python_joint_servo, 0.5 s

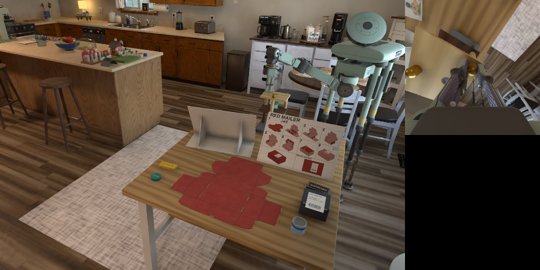R joints 65 111 -78 61 -77 110 -142, 731 -325 293, 0 0 -100, -62 -79 0, 20. Torso joints 613. Base. Camera 2332 757 927, -59 -65 -48, -75 67 2
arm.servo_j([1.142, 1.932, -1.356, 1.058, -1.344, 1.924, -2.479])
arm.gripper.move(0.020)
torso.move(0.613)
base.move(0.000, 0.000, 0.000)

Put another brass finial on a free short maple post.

arm.servo_j([1.143, 1.932, -1.355, 1.059, -1.343, 1.923, -2.479])
arm.gripper.move(0.034)
